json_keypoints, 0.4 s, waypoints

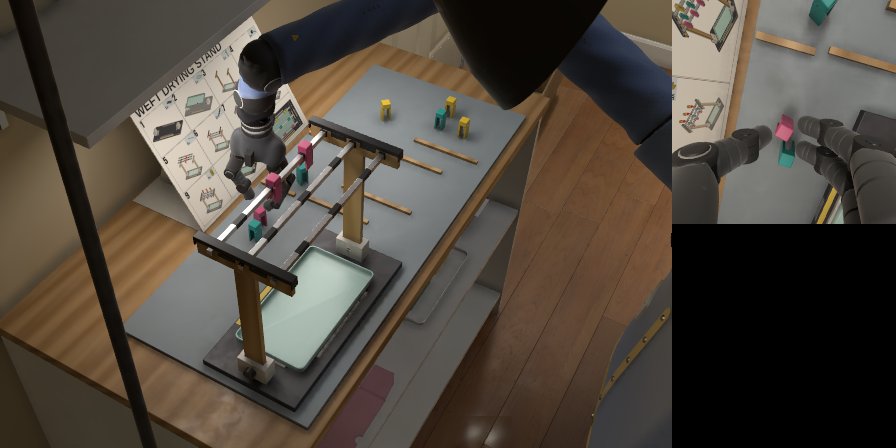R 916 -203 96, 4 -2 -100, -99 -10 -4, 26, tips 0 -25 177, 15 24 178, -15 24 178. Base. Camera 248 908 1318, 29 -64 -71, -91 -41 0
{"arm": {"points": [911.8, -201.1, 216.0, 939.1, -200.8, 96.9, 893.7, -205.2, 95.2], "thumb": [0.0, -24.5, 176.5], "index": [15.2, 23.5, 178.0], "middle": [-15.2, 23.8, 177.8]}, "base": [0.0, 0.0, 0.000]}

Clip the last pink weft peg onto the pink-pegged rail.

{"arm": {"points": [914.7, -201.3, 179.6, 940.7, -201.3, 60.2, 894.8, -206.7, 59.1], "thumb": [0.0, -24.6, 176.5], "index": [15.2, 24.1, 178.0], "middle": [-15.2, 24.5, 177.6]}}
